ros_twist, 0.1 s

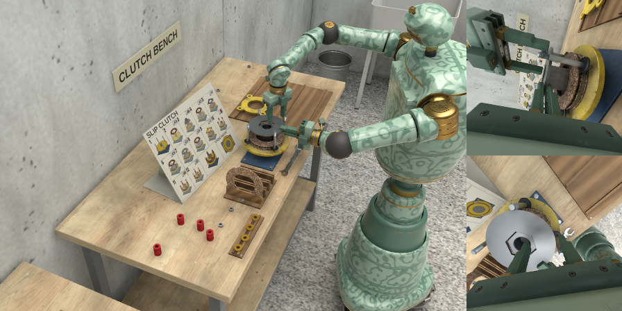R 543 -97 154, -1 1 -100, -77 -63 0, 56. L 516 -39 134, 94 -35 -2, -2 1 -100, 5. Base. Camera 592 1529 1273, 6 -77 -63, -100 -7 -1

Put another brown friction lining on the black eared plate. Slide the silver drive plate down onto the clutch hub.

right_twist: {linear: {x: 0.001, y: -0.024, z: 0.131}, angular: {x: 0.00, y: 0.00, z: 0.00}}
right_gripper: {position: 0.056}
left_twist: {linear: {x: 0.000, y: 0.000, z: -0.012}, angular: {x: 0.00, y: 0.00, z: 0.00}}
left_gripper: {position: 0.000}
cmd_vel: {linear: {x: 0.000, y: 0.000}, angular: {z: 0.00}}
